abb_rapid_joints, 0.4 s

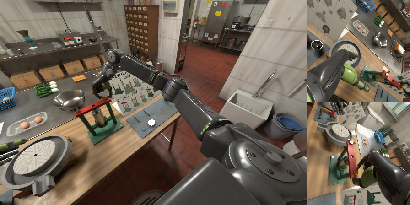R joints 81 18 -59 60 87 -77 -30, 609 -49 244, -1 1 -100, 39 92 0, 26, tips 15 18 124, 15 73 125, 6 45 63, -10 42 56, -22 42 51. L joints 20 55 1 129 59 -83 118, 470 259 269, 44 -77 -46, -57 -64 51, 96, tips 15 12 123, 21 -106 124, 4 -106 125, -13 -107 122, -28 -104 102. Torso joints 440. Base. Camera 94 -42 607, 62 -39 -68, -53 -85 0
T_ROB_R: MoveAbsJ [80.7,18.3,-59.1,60.5,87.0,-77.0,-30.0], vmax, fine, tool0;
T_ROB_R: g_MoveTo 26.1;
T_ROB_R: Set_thumb [15.2,17.8,124.4];
T_ROB_R: Set_index [15.3,73.3,125.3];
T_ROB_R: Set_middle [6.4,44.6,63.0];
T_ROB_R: Set_ring [-9.8,42.3,56.1];
T_ROB_R: Set_little [-21.8,41.5,50.9];
T_ROB_L: MoveAbsJ [20.4,54.9,0.8,129.4,59.5,-83.4,118.0], vmax, fine, tool0;
T_ROB_L: g_MoveTo 96.0;
T_ROB_L: Set_thumb [15.1,12.0,123.1];
T_ROB_L: Set_index [21.1,-105.7,124.2];
T_ROB_L: Set_middle [4.0,-106.2,125.3];
T_ROB_L: Set_ring [-12.6,-106.9,121.5];
T_ROB_L: Set_little [-28.1,-104.4,102.2];
Set_torso [439.8];
Set_base [0.0,0.0,0.0];

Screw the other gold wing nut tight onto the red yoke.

T_ROB_R: MoveAbsJ [79.9,20.9,-59.2,66.4,86.1,-77.0,-27.0], vmax, fine, tool0;
T_ROB_R: g_MoveTo 33.8;
T_ROB_R: Set_thumb [15.2,12.8,124.4];
T_ROB_R: Set_index [15.3,79.3,125.3];
T_ROB_R: Set_middle [6.4,44.4,70.4];
T_ROB_R: Set_ring [-9.7,41.0,62.4];
T_ROB_R: Set_little [-20.9,38.3,55.0];
T_ROB_L: MoveAbsJ [20.4,54.9,0.7,129.5,59.5,-83.5,118.0], vmax, fine, tool0;
